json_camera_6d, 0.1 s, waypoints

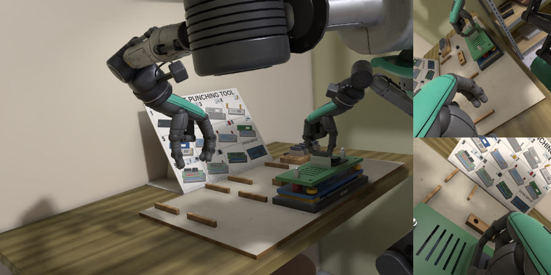R 298 32 1033, 8 97 22, -68 -11 73, 23, tips 15 21 124, 16 72 125, 6 45 63, -10 42 56, -22 42 51. L -26 40 761, 9 98 18, -72 19 -67, 48, tips 15 -15 124, 23 -78 125, 7 -78 126, -10 -40 66, -21 -39 59. Base. Camera 1178, -9 -98 -18
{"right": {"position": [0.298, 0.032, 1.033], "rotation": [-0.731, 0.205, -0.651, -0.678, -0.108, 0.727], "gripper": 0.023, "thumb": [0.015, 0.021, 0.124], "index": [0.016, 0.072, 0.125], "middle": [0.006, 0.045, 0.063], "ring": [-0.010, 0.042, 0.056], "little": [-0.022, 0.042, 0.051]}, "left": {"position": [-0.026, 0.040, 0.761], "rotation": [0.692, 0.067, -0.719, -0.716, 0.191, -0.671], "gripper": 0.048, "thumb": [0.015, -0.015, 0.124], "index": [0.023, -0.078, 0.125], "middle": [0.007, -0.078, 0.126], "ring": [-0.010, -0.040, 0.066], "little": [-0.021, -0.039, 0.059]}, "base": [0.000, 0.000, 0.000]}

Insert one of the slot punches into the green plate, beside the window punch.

{"right": {"position": [0.299, 0.037, 1.034], "rotation": [-0.731, 0.204, -0.651, -0.678, -0.109, 0.727], "gripper": 0.008, "thumb": [0.016, 0.035, 0.121], "index": [0.017, 0.057, 0.122], "middle": [0.006, 0.045, 0.063], "ring": [-0.010, 0.043, 0.056], "little": [-0.022, 0.042, 0.051]}, "left": {"position": [-0.026, 0.040, 0.761], "rotation": [0.692, 0.067, -0.719, -0.716, 0.191, -0.671], "gripper": 0.049, "thumb": [0.015, -0.015, 0.124], "index": [0.024, -0.078, 0.125], "middle": [0.007, -0.079, 0.125], "ring": [-0.010, -0.040, 0.066], "little": [-0.022, -0.040, 0.059]}, "base": [0.000, 0.000, 0.000]}
